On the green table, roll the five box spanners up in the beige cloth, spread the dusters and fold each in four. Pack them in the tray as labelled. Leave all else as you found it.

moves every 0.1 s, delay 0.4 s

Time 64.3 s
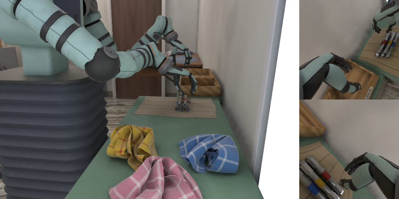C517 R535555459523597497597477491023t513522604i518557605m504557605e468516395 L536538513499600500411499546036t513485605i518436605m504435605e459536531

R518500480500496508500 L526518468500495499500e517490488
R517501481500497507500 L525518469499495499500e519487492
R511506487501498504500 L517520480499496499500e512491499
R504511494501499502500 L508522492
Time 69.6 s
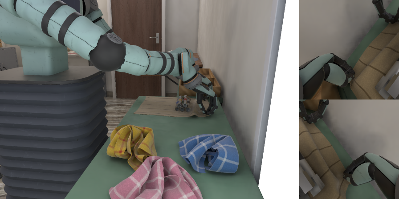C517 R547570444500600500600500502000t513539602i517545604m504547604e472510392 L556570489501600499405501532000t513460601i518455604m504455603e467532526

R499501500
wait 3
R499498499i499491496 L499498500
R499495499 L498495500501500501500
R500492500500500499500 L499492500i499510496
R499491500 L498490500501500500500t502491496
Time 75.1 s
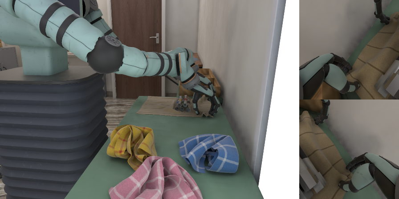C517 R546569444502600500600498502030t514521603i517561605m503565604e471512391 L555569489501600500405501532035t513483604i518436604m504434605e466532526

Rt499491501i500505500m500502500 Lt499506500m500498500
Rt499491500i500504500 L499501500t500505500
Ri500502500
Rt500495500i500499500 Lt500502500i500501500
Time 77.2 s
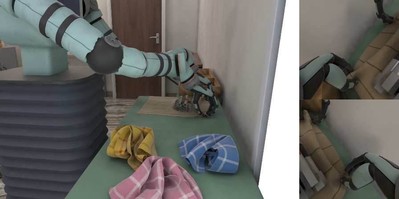C517 R546569444502600500600498502020t513526603i517557605m504559605e470512391 L555569489502600499405502532022t513476604i518442605m504440605e466533526

Rt500492501i501501500m500501500 Lt500505501i500501500
R499501499 Lt500499500i500502499
Rt501505500i500496500m500498500 L498502500t501492499i500505499m500502500
Rt501515497i499491498m500495499 Lt501487497i500508498m500503499
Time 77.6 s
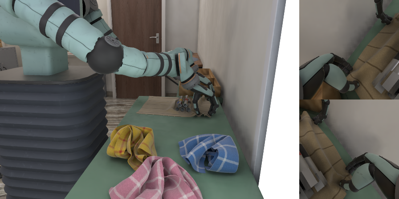C517 R546569444502600500600498502033t513517604i518562605m504562605e470512391 L555569489502600499405502532031t513482604i518439606m504438605e466533526

Rt502524494i499486497m500492498 Lt501485496i500509498m500504499
R499501500t503527491i499484495m500491497 Lt502482494i499511497m500507498
Rt501516494i500489497m500493498 Lt501488496m500505499
R498500500t500503500i500497500m500497500 Lt500496500i500503500m500503500
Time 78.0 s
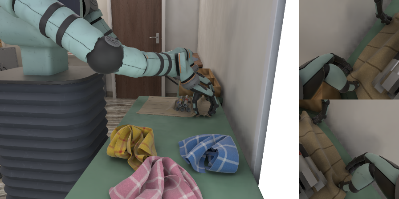C517 R546569444502600500600498502021t513524603i518556604m504559605e470512391 L555570489502600499405502532018t513474603i518445604m504440604e466533526

Rt499498501i500499500m500500501 L498500501t499502502i500500501m500500501
Rt499497502i500500501 Lt499505502i500499501
Rt499495502i500501501m500500501 L499502500t499505502m500500501
Rt499495502i500502501 Lt500505502i500498501
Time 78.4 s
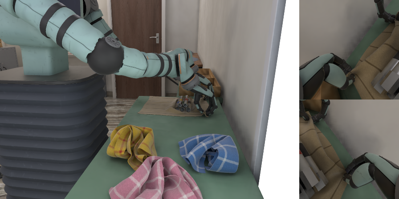C517 R546570444502600500600498502001t514537600i518549603m504552603e470512391 L555570489502600499405502532003t514464600i517451603m504446603e465533527

R499501499t499495502i500502501m500500501 Lt500505502i501497501
Ri500503501m500501501 Lm500499501
Rt500494501i500504501m500503501 Lt500507502i500495502
Rt500492501i500506501m500504501 Lt500509502i500494502m500498501
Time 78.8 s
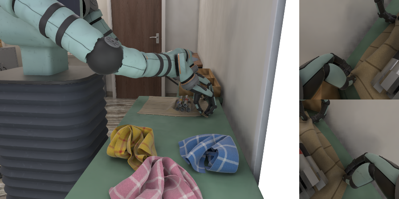C517 R546570444502600500600498502006t513532602i517549604m504552604e470512391 L555570489502600499405502532007t513468602i517451603m504446604e465533527

Rt500491501i500506501m500505501
Rt500492502i500506501 L499503501t500509502i500494501m500498501
Rt500493502i501505501m500504501 L499502501t499509502i500494501
Rt499493502i501505501 Lt499509502i500494501m499498501
R499502500t499493501 Lt499509502i501495501
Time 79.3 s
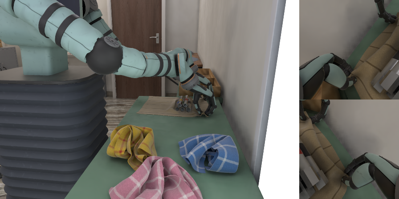C517 R546569444502600500600498502013t513528603i517552604m504554604e470512390 L555570489502600499405502532012t513472603i517448605m504445605e466533527

Rt499492501m499501501 Lt500509501
Ri500502501
Rt500493501 Lt500508501i500499500
Ri500501500 Li500500499
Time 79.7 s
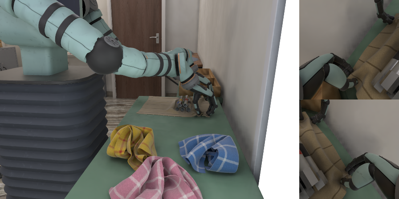C517 R546569444502600500600498502021t513524604i518558605m504558605e470512391 L555569489502600499405502532021t513476604i518442606m503443605e466533527

Lm500501500
Ri500500501 Li500501500m501501500
Rt501500500i500498500m500499500 Lt500501500
Rt501506499i500495499m500497499 Lt501494499i499503500m500502499
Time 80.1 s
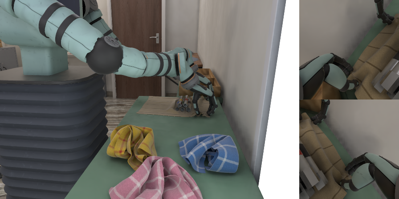C517 R546569444502600500600498502025t512520604i518558606m503558606e470512391 L555569489502600499405502532024t513479605i518441605m503442606e466533527

R499502499t502516496i499490497m501494498 Lt501485496i499509498m500505498
R499501499t503524492i499485495m501492497 L499502500t503476491i499515495m500508497
R500500500t502523491i499486494m500492497 Lt503476490i500515494m500509497
Rt501512496i500491497m500495499 Lt501488495i500508497
R498499500t500506498i500494498m500498500 Lt500494498i500505499m500502500
R498500499t500503499i500496499 L499500500t500498500i500503500m500499501
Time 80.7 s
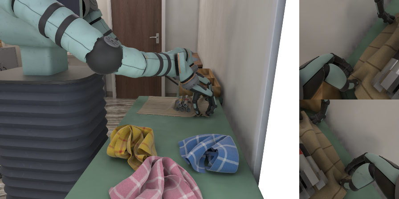C517 R546570444502600500600498502010t514530602i517551604m504553604e470512390 L555570489502600499405502532010t513470602i517447604m504447604e465533527

Rt499500501i500497500m500499501 L499501500t499501501i500502500m500499501
Rt499498502i500499501 Lt499503502i500500501m500499502
Rt499497502m500500501 Lt499504502i500499501
Lt499504502m500499501
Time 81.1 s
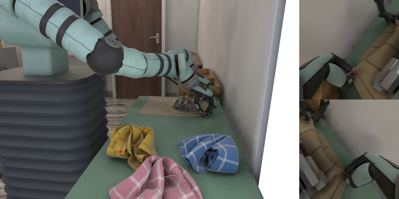C517 R546570444502600500600498502001t514536601i517549603m504550603e470512390 L555570489502600499405502532000t514463600i518451603m503452603e465533527

Rt500498500 Lt500503501i500498501m500498501
Rt500497501i501501501 Lt499505502i500496501
Rt499496501i501502501 Lt500504501i500497501
Rm500501501 Lt500499500i500500501m500500501
Rt499497501 Lt501494498i500504499m500502499
Lt501492497i500505498
Rt500502500i500499500m500499500 L499501500t502485494i499510496m500505498
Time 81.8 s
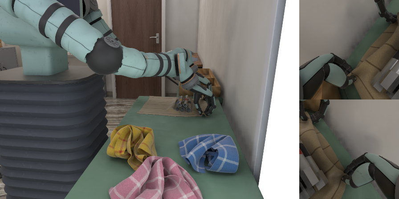C517 R546569444502600500600498502006t513531604i518548605m504550605e470512390 L555570489502600499405502532004t513467603i518450604m503452604e465533527

Rt501512496i499492497m500496498 Lt502482491i499512495m500506498
R499501500t502520491i499487494m500493497 L499501500t502480490i499514494m500506498
Rt502519492i499488495
Rt504525487i499483492m500492496 Lt503477488i500517493m501506497
Rt504526485i499482491m500491496 Lt504476486i500518492m501507496
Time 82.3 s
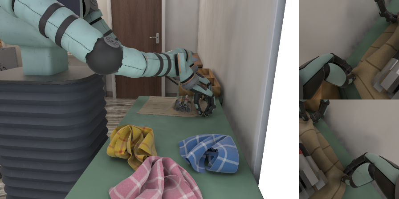C517 R546569444502600500600498502005t513531604i518547605m504549605e470512390 L555570489502600499405502532000t514464602i517452604m503454603e465533527

Rt504527485i499481491 L500502501
Lm501508496
Rt504527485m501490496 Lt503475486
Rt504528485i499480490
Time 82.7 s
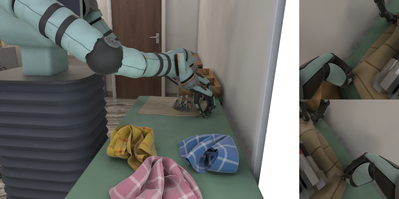C517 R546569444502600500600498502000t513534603i518546604m503548604e470512390 L555570489502600499405502532000t512463602i515452604m503455603e465533527

Rt504528484 Lt503475486i499519491
Rt504529484i499480490m501490495
R500501499
hold
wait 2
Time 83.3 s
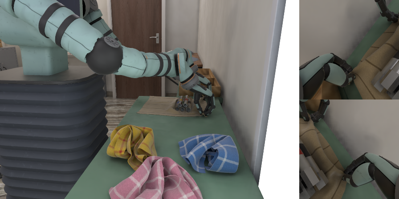C517 R546569444502600500600498502000t513534603i517545605m503547604e470512390 L555570489502600499405502532000t514463602i518452604m504456603e465533527

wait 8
R499499500 L498500499
R499497500 L498497499
R499496500 L498495499
R498494500m501490495 L497494499
R497493500 L496492500
R496492500500500499500 L496492500500500499500
R497492500500500498500 L496492500499500498500
R497493500500500497500 L496492500499500497500
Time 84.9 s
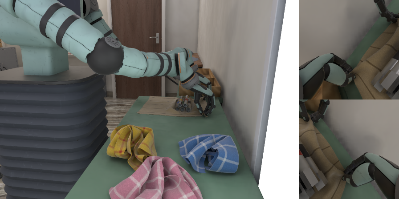C517 R546568444502600500600498502000t513534603i517546605m503546604e470512390 L555569489502600499405502532000t514463602i518451604m504456603e465533527

R496493500500500497500 L495492501499500497500
R494492501500500497500i499479489 L493491501499500497500
R493491500500500497500 L492490501499500497500
R493492500500500496500 L492491501499500497500
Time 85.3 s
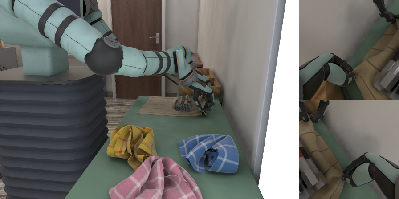C517 R545566444505600500600495502000t513534603i517546605m503546604e469513388 L553566489505600498405505532000t514463602i518451604m504456603e463534527

R492493501500500496500 L491492501499500496500
R491493501501500496500 L490493501499500496500
R491493501501500496500 L489493501499500496500
R490493501500500496500 L489493502499500496500
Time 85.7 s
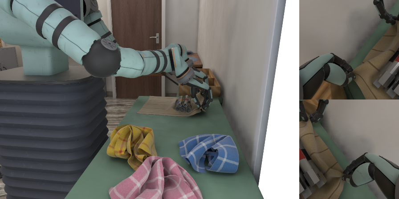C517 R543563444509600500600491502000t513534603i517546605m503546604e468514386 L551562490508600497406509532000t514463602i518451604m504456603e459536529

R489495501500500495500 L489494502498501496500
R489497501500500495500 L488496501498501496500
R489497501500500496500 L488497501499500496500
R489498501500500496500e496503496 L488497501499500496500
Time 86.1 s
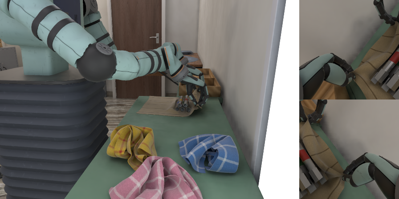C517 R540560445515599501599485502000t513534603i517546605m503546604e465516383 L547560490515599495406516532000t514463602i518451604m504456603e454538531

R493498501 L492498501499500497500
hold
hold
L500498499
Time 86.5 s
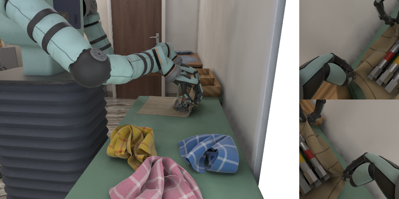C517 R535559446523597501597477502000t513534603i517546605m503546604e462519381 L542558491522597493408523532000t514462602i518451604m504456603e447541533

hold
hold
R494498500500500496500 L494499501499500497500
R489498500500500493500 L490499503498500494500
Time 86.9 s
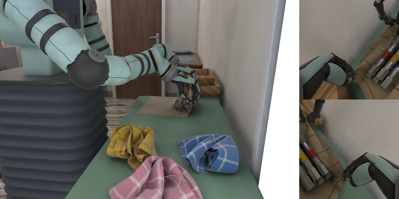C517 R534559446523597501597477502000t513534603i517546605m503546604e462519381 L541558491523597492408524532000t514462602i518451604m504456603e447541533

R487498500500500493500 L489499503498500493500
R488498501500499493500 L489499502497500493500
R489500500500499492500 L490500503497500493500
R490501499500500492500 L490501503498500493500
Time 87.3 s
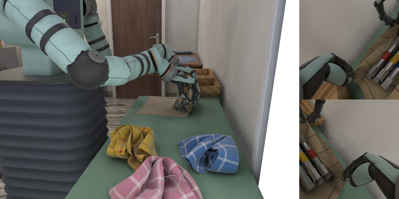C517 R532559446528596501596472502000t513534603i517546605m503546604e460520380 L539558492527596491409528531000t514462602i518451605m504456603e443542535

R489502500500500492500 L490503502498500493500
R489503500500500492500 L489503502497500493500
R490503500500500493500 L490503502497500493500
R491504500500500493500 L491503502498500493500
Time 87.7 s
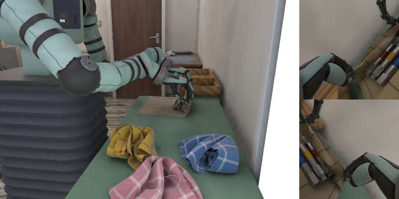C517 R529559446538593501592462502000t513534603i517546605m503546604e455524378 L536558493536593488412538530000t514462602i518451605m504456603e435543537

R492504500500500493500 L492504502498500493500
R492504500500500494500e495503499 L493504502498500494500
R495502500501500496500 L495502501499500496500
hold
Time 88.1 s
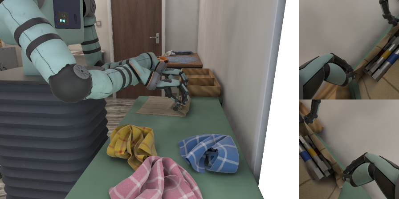C517 R524561446550587501587450502000t513534603i517546605m503546605e451527377 L532560494546587484417549528000t514462602i518451605m504456603e427543538

Rm501489495 L499499500
hold
hold
R497500502500501498500t504529484 L496501499499500499500
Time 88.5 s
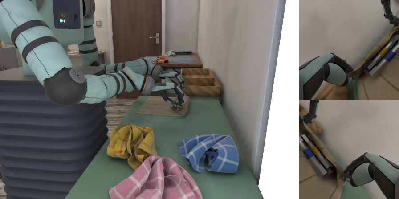C517 R523562446555584502584445502000t513534603i517546605m503547605e449528377 L530562494552584483421555527000t514462602i518451605m504456603e423543539

R495502504500501496500 L494503497498500497500
L495502497499500497500
R498500500
hold
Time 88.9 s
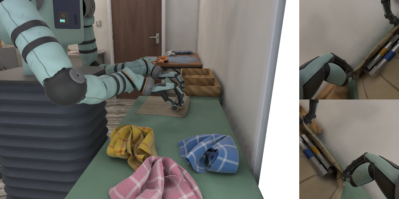C517 R522563447556583501583444501000t513534603i517546605m502546605e449529378 L529563494553583482421556527000t514462602i518451605m504456603e422543539

R499499500
hold
hold
Rt504528485i499480490m502490495 Lt502477487i499519491m500507497
